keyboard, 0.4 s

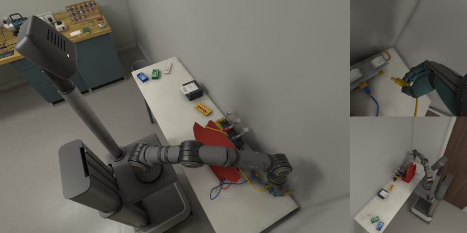R 367 856 209, -20 94 28, 54 34 -77, 7, tips 9 29 104, 20 48 105, 6 49 106. Base. Camera 1042, -5 82 58, 100 6 0

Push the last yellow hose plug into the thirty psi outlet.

> a1 r52 s2 k5 q7 l4 x7 thumb 1 0 0
